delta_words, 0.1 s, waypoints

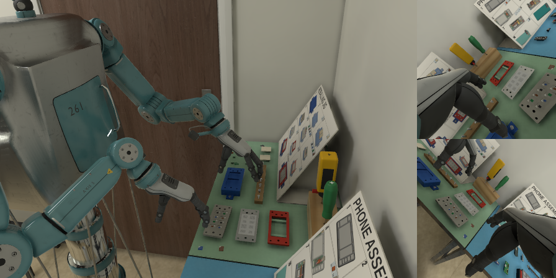R -96 506 577, 0 100 0, 100 0 -10, 96, tips 15 -12 123, 21 106 124, 4 106 125. L 62 506 769, 0 100 0, -90 0 43, 96, tips 15 12 123, 21 -106 124, 4 -106 125. Base. Camera 624, -3 45 89, 100 6 0

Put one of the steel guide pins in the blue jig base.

R right 0t500500500 L away 1 B545572594
